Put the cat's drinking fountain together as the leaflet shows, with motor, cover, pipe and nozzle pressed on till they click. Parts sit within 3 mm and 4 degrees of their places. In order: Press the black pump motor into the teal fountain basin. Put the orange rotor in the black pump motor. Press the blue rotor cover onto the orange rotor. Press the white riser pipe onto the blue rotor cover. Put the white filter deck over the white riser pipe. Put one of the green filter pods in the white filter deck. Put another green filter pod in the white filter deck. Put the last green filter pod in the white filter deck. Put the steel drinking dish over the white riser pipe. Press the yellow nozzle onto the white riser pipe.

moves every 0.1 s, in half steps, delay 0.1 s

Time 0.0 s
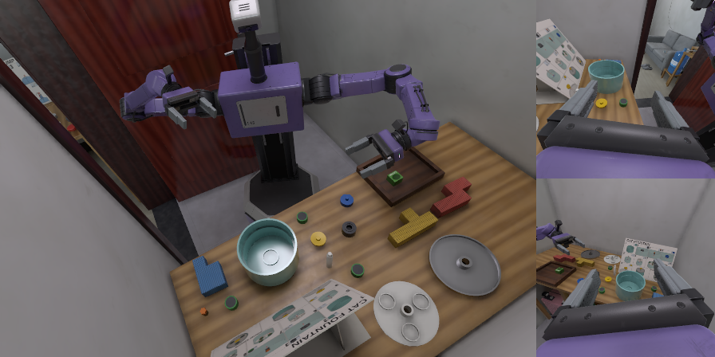C553 R433642417565515426431471434094e338682492 L542682394407526474475508597094e600683491

hold
R500494500 L500494500
R500480500e500482500 L500482500e500482500
R500462500e500464500 L500462500e500464500
R500448500e500450500 L500448500e500450500
R501444502e501446497 L501442502e500448500
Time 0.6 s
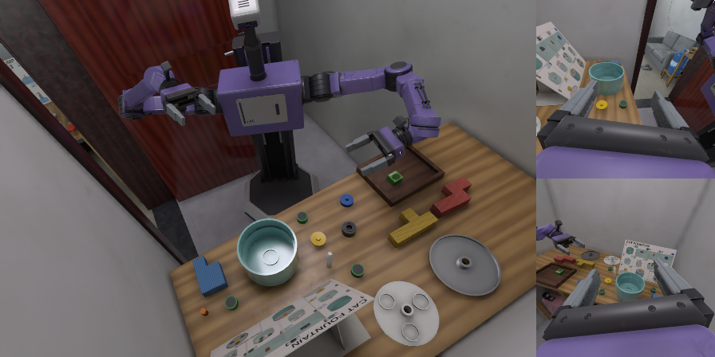C553 R433638416565515426431471434094e338679492 L542677394407526474475508597094e600680491

R500444500e501446497 L500444500e500448500
R500448500e500450500 L500448500e500448500
R500460500e499456503 L500460500e501454502
R500476500e497472505 L500476500e501468502
hold
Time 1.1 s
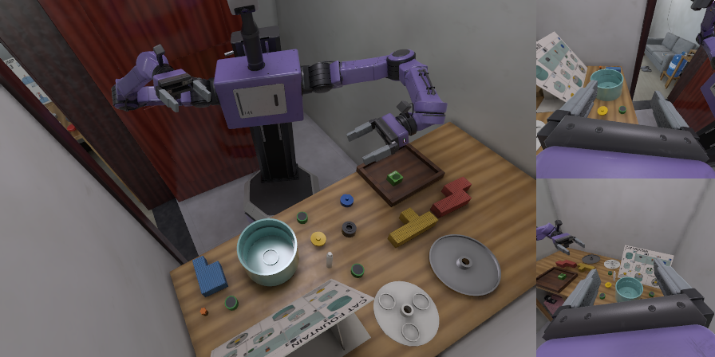C553 R433626417565515426431471434094e338667492 L542665394407526474475508597094e600668491

hold
R500500500
hold
hold
hold
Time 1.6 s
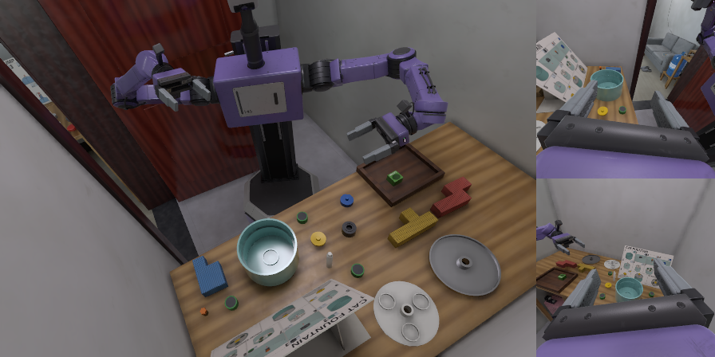C553 R433626417565515426431471434094e338666492 L542665394407526474475508597094e600667491

B500500506
B500500520
B500500537
R504498501 L505500503 B500500552
R506498500 B500500562
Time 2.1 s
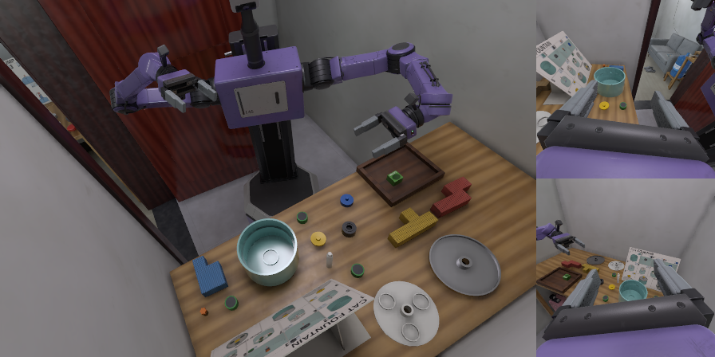C553 R440626414571515431436471429094e340666486 L551665400409526467468508594094e601667498

B500500569
L501498502 B500500570
B500500568
B500500561
B500500551
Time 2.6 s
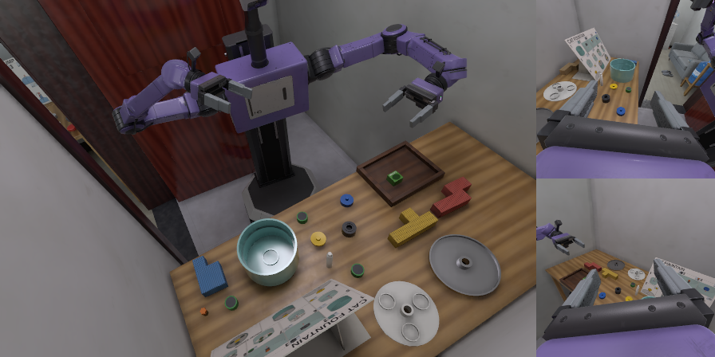C553 R470626411586515450456471415094e353665455 L580665425420526446446508584094e604667531

B500500537
L497500499 B500500521
R496500499 L497500497 B503500507
L494500495 B514500500
B530500499
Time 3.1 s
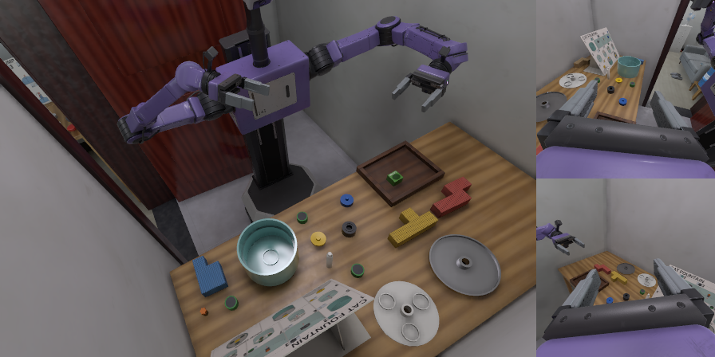C553 R480625411590515459464471411094e363665441 L589665436426525438438508578094e602667547

R503504489 B544500499
B553500499
B556500500
B551500500
B541500500
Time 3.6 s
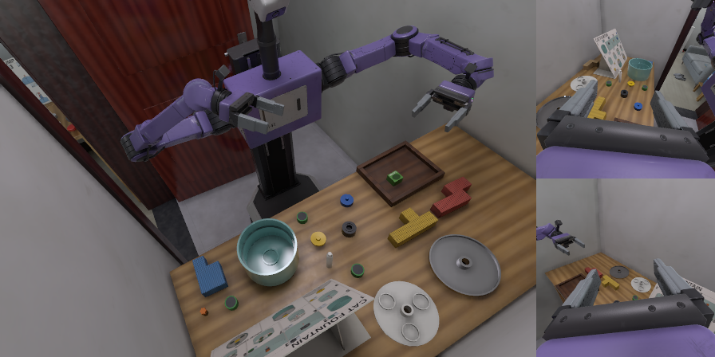C553 R491626387590515459464471411094e372666421 L600665411426526438438507578094e612667526

B527500500
B511500499
B501500489
L497494509 B499500472
L496496501 B500500454
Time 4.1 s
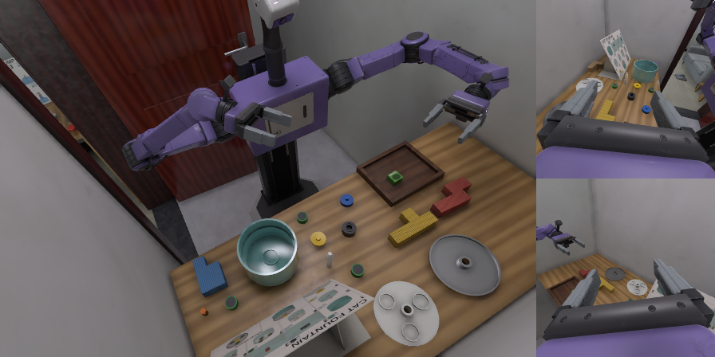C553 R493625379589515457462471412094e376666411 L602665401424525440440508579094e617667514

B500500442
R498504492 B500500436
L497500499 B500500437
L497498505 B500500445
B500500459
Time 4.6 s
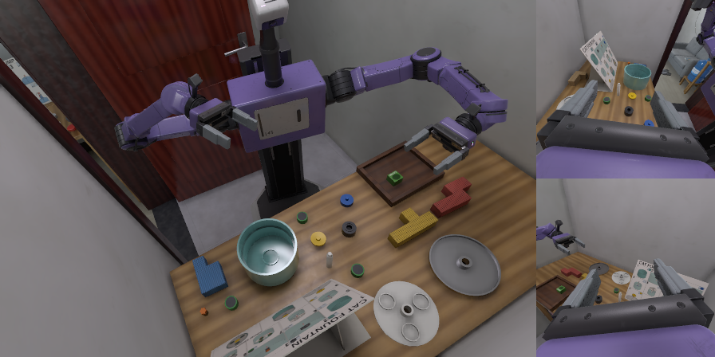C553 R467626380578515439444471422094e361666435 L579665377413526458458508590094e618666486

B500500476
L506502500
R506498500 L507500502
R504498501
hold
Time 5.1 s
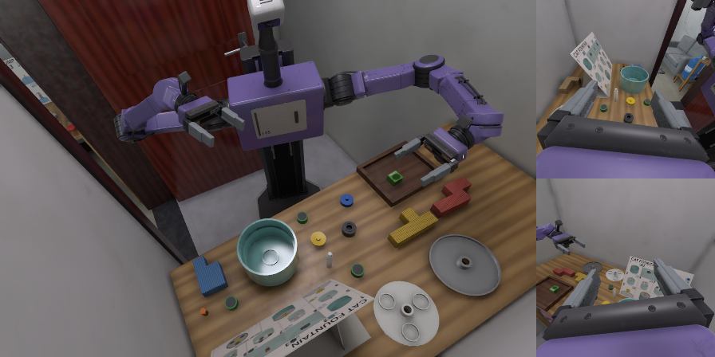C553 R461626381574515434439471426094e357666445 L572665372411526463464508593094e617667475

hold
hold
hold
hold
hold
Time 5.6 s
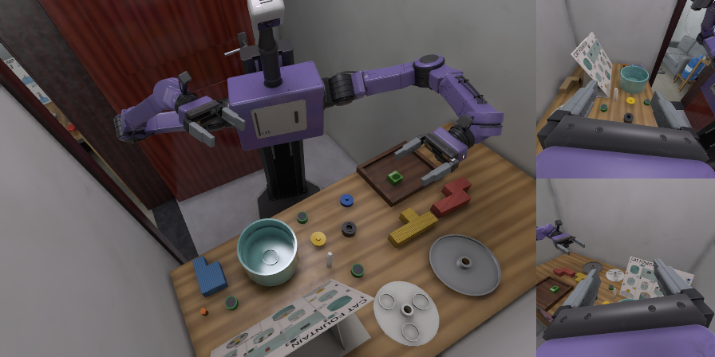C553 R461626381574515434440471426094e357665445 L572665372411526463463508593094e617667475

L497496497499500503500
L491488490495498506500
L486480481490496509500
L481472472487492512500
L476466463484488516500
L473458454481484519500
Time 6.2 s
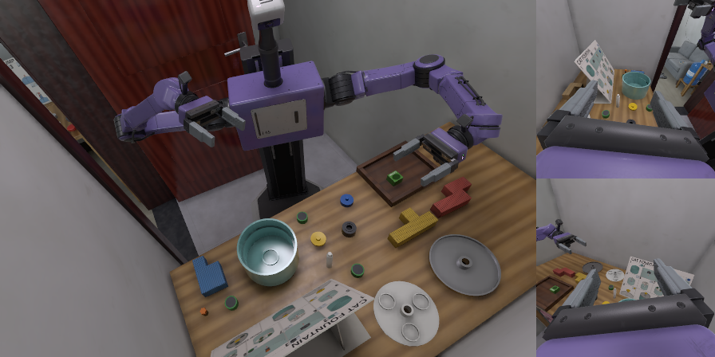C553 R461626381574515434440471426094e357665445 L570662369411519460461510591094e617666474

L473456446477480522500
L475454439478476524500
L479458431480470523500
L483464426482464522500
L490478421487458519500
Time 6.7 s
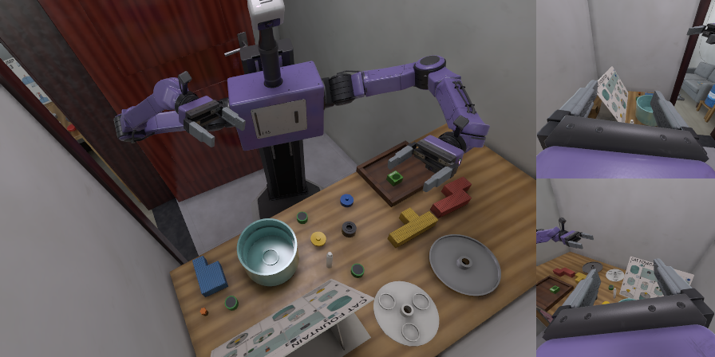C553 R461626381574515434439471426094e357665445 L564652356417497444445517582094e616665470

L495494418492454515500
L502514418501450510500
L502540420510450505500
L503564428520450498500
L500590439529452491500
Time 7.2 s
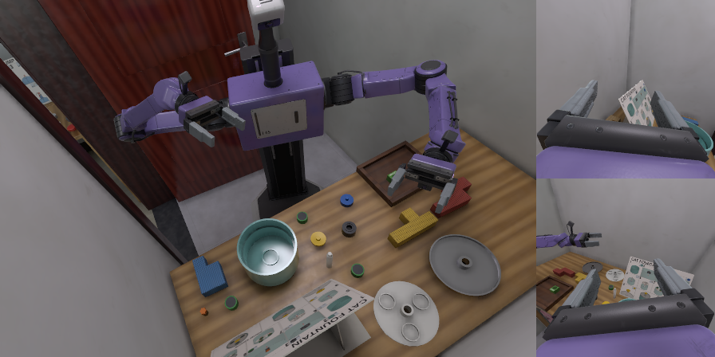C553 R461626381574515434439471426094e357665445 L563652338442487419418513556094e615665463

L496612455539456486500e489508466
L488634474548462479500e489512466
L480652496557472474500e489514466
L471658520562482470500e490516468
L463658543566492471500e491516471
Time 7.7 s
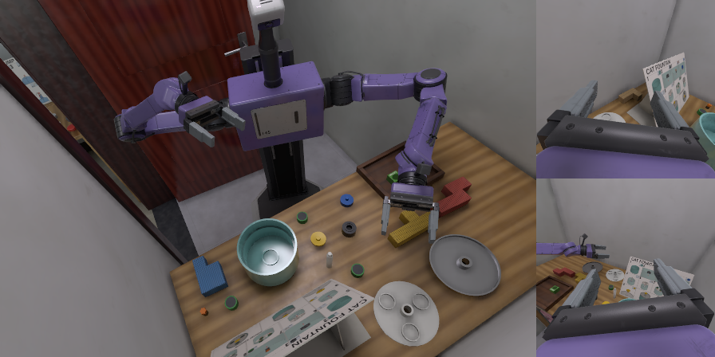C553 R461626381574515434439471426094e357666444 L561678328472520406405511531094e613668456

L457654564568500470500e488518468
L454642579567508473500e489516472
L451626593566516475500e490516476
L452608601562520478500e491518478
L454590602557522482500e488516476
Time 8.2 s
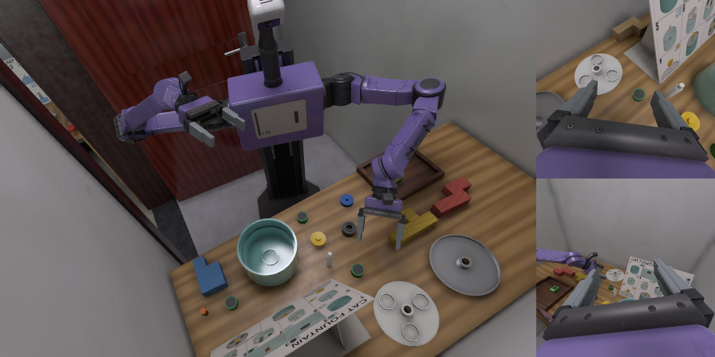C553 R461626381574515434439471426094e357665445 L552712343482569430409515538094e610672449

L460572599552522486500e489516478
L465556589547522489500e493514483
L470542579539520492500e494508487
L477528562530518495500e495510489
L485518545520512498500
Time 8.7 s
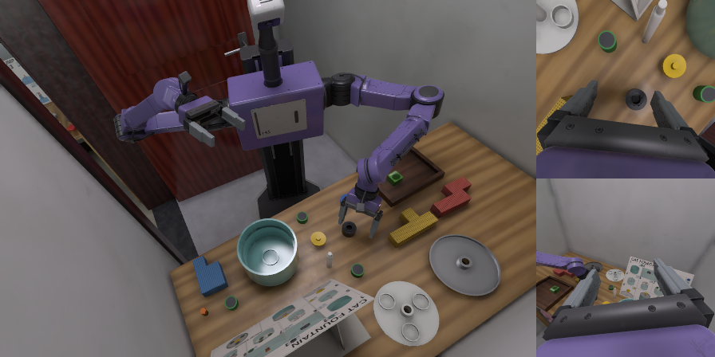C553 R461625381574515434440471426094e357665445 L542729364481592466419505558094e609675445

L491510526512508498500
hold
hold
hold
L497518499500500500481
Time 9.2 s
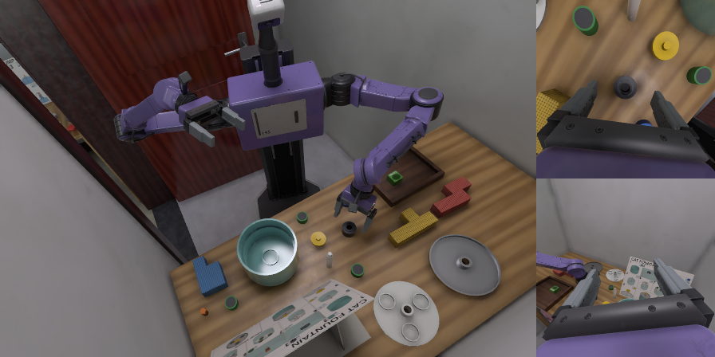C553 R461626381574515434440471426094e357665445 L540731371481595477423500563094e608676444

L496536495
L494548495
L496544493
L496536495
L499526496
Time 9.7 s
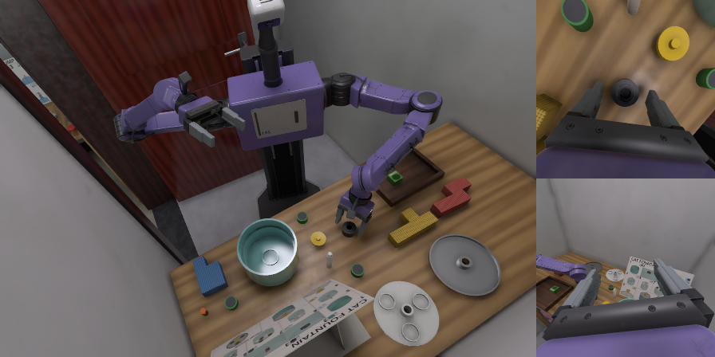C553 R461626381574515434439471426094e357665445 L539739369481595477423500563075e607679443

hold
L500506500
hold
hold
L500500500500500500460
L500500500500500500460
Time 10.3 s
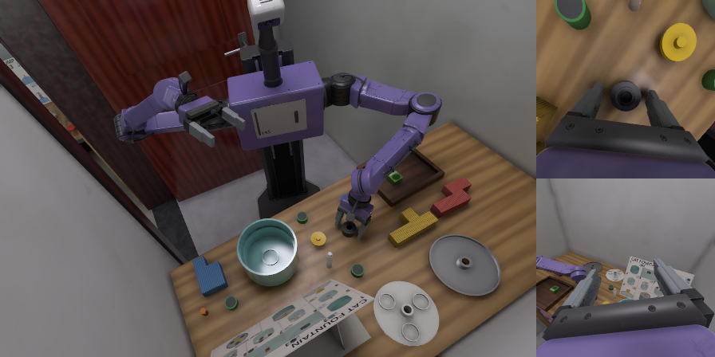C553 R461626381574515434440471426094e357665445 L539742369481595477423500563075e607680442

L500500500500500500460
L500502500500500500490
L497488499500500500490
L491468499500500500490
L475442493
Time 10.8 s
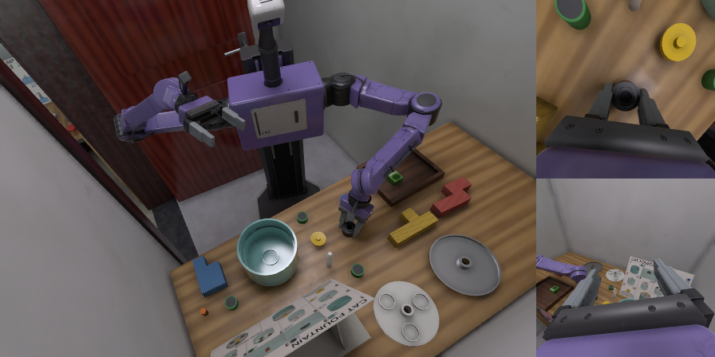C553 R461626381574515434440471426094e357665445 L539742369481595477423500563044e607680442

L454424487
L433414479
L417416476
L410422474
L406428473
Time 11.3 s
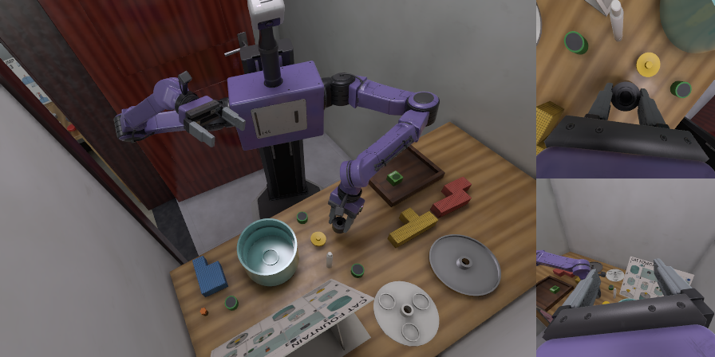C553 R461626381574515434439471426094e357665445 L528725366481596477423500563044e600672435

L403434472
L399438471
L396444470e409474449
L392450469e404478455
L389460468e397484459
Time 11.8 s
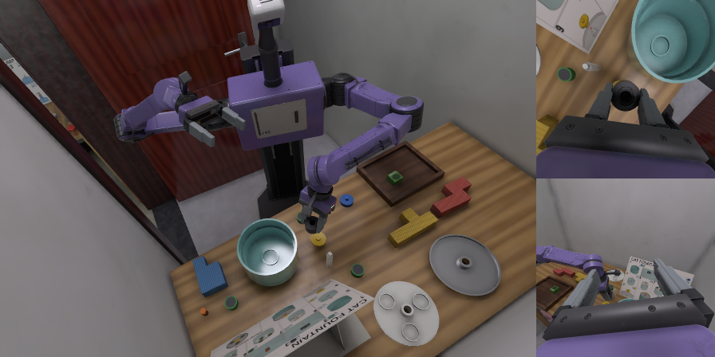C553 R461626381574515434439471426094e357665445 L505710359481596477423500563044e582664422

L387468466
L387490468
L392516469
L409548472
L437574480499498503500
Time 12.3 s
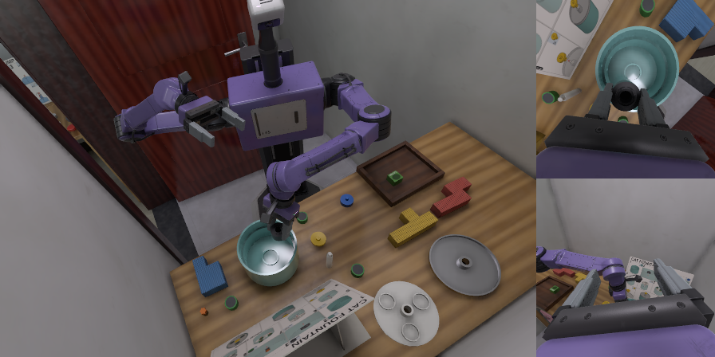C553 R461626381574515434439471426094e357665444 L479705352482596478423500563044e556662414

L465582488
L487574493
L499552498
hold
hold
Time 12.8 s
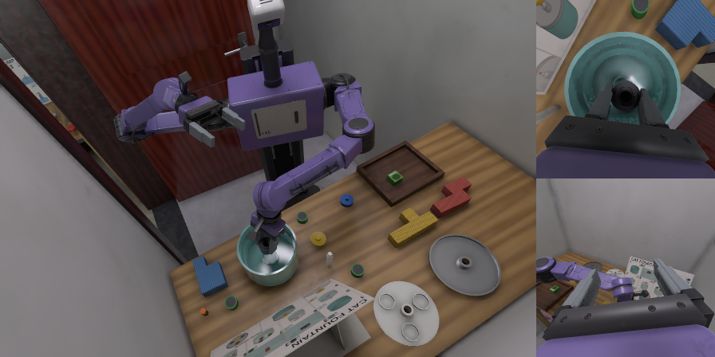C553 R461626381574515434440471426094e357665445 L470721349481595477422499563044e548670411

L500500500
hold
hold
L502524499
L500550500
L500564500
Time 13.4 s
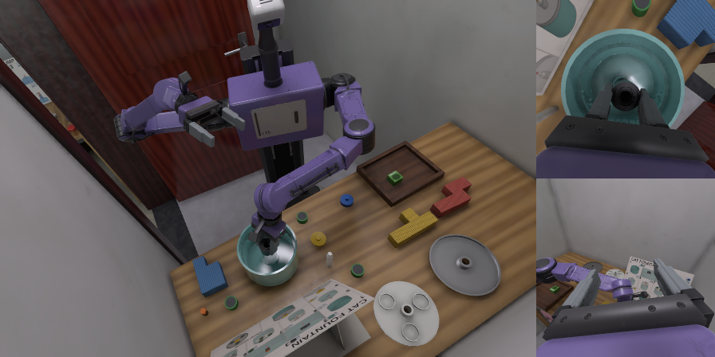C553 R461626381574515434439471426094e357665445 L470723349481595477422499563044e549671411

L500562500
L500550500
L500540500
L500528500
L500522500
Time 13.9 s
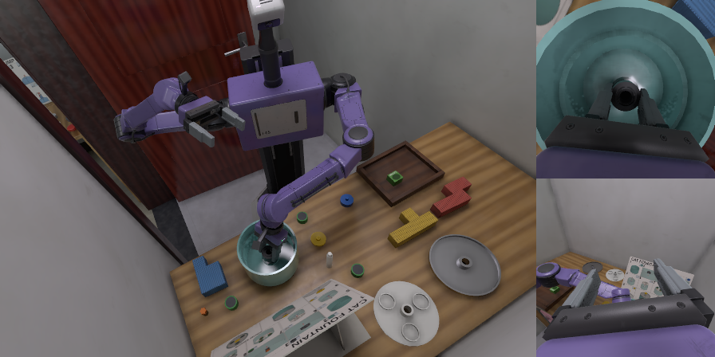C553 R461626381574515434439471426094e357665445 L470736349481595477422499563044e549678410

L500516500
L501512502
L500506500
hold
hold
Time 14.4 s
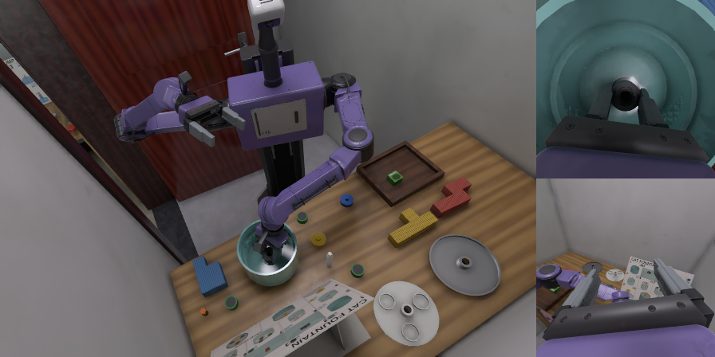C553 R461625381574515434440471426094e357665445 L470739349481595477422500563044e548680410

hold
L500514500
L500524500
L500532500
L500538500
L500542500
L500544500
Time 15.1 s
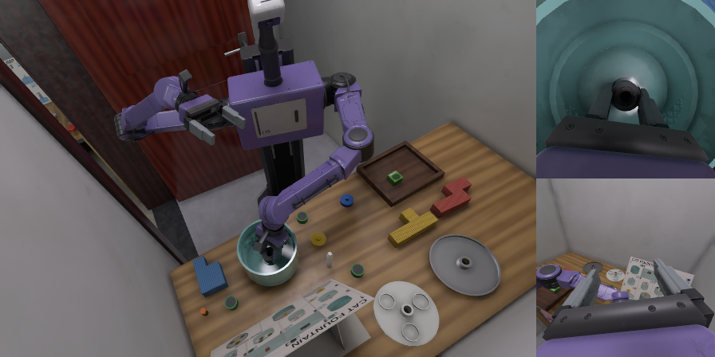C553 R461625382574514434440471426094e357665445 L470740349480595476422500563045e549680410

L500546500
hold
hold
L500530500
L500518500
L500506500501502497500
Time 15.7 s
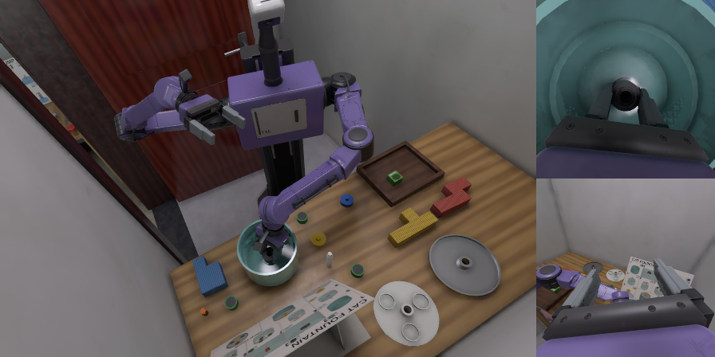C553 R461625382574514434440471426094e357666445 L470740349480595475422500563044e549681410

L500498500
L500496500
L500496500500500500500
hold
hold
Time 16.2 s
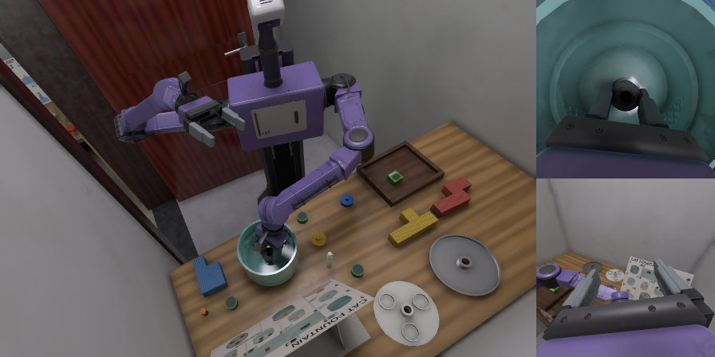C553 R461625381574515434440471426094e357666444 L470740349481595476422500563044e549680410

hold
L500496500500500500517
hold
hold
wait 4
L503470503
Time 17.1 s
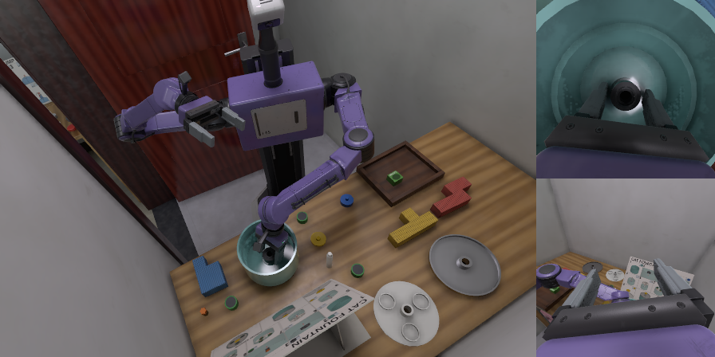C553 R461626381574515434440471426094e357665445 L470739349481595476422500563061e549680410

L507438508
L510406512
L514394517500502500500
L526390523500504500500
L539398532499508503500
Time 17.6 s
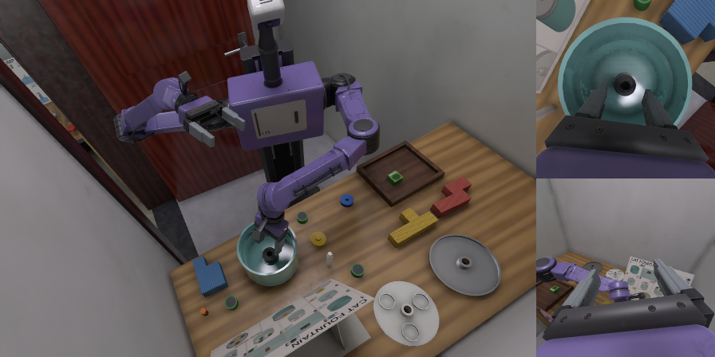C553 R461625381574515434440471426094e357665445 L472722351480595476423500563061e552672411

L562418544499508503500
L579440553499508503500
L594466559500508500500
L599486561500508500500
L601504561500508500500
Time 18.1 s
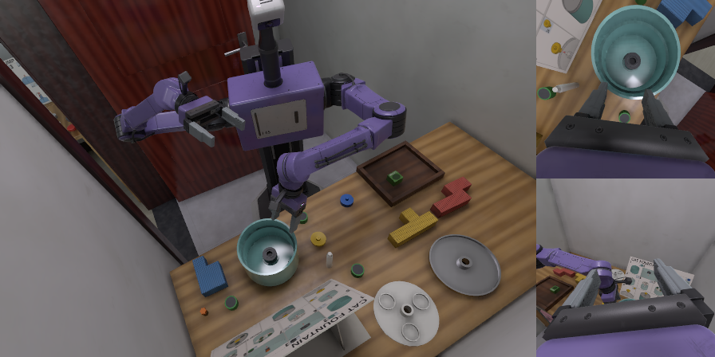C553 R461625381574515434440471426094e357665445 L488707362477594475427500568061e570663417

L601516561501508502500e610526556
L601526561501508502500e603530562
L601534561501508502500
L600538559500508500500
L596540558500508500500
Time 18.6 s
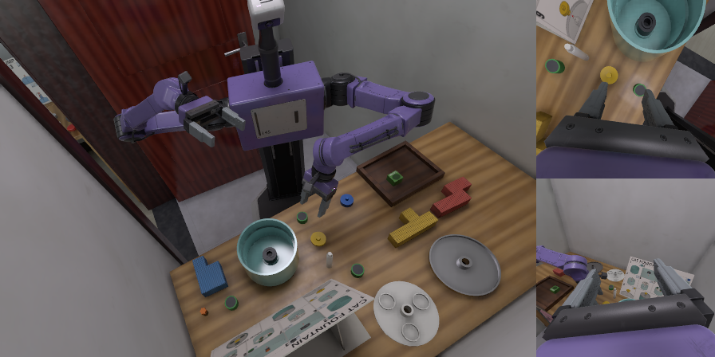C553 R461626381574515434440471426094e357665445 L511711376474594476431500573061e595667430

L588538554
L576534548502506499500
L549522529
L523512514
L505504503
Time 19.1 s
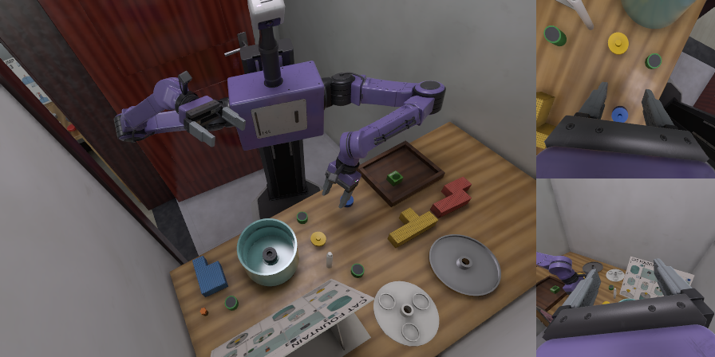C553 R461625381574515434440471426094e357665445 L528717386473593476435500576061e610672448

L500502500500500500500
hold
hold
hold
R503500501503498497500
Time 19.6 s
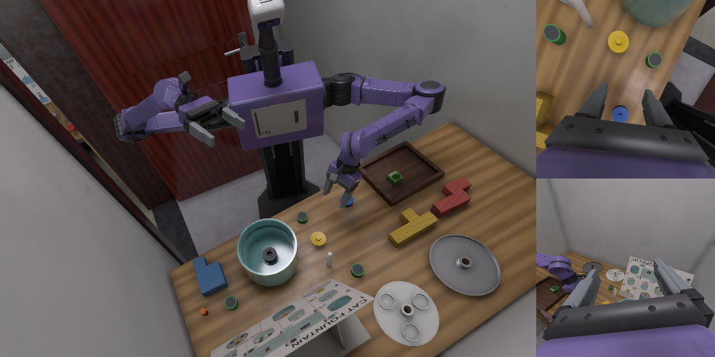C553 R461625381574515434440471426094e357665445 L528718386473593476435500576061e610673449

R508500506511496488500
R518498511524492476500
R529496518541486462500
R537490524557480449500
R540484527572478436500
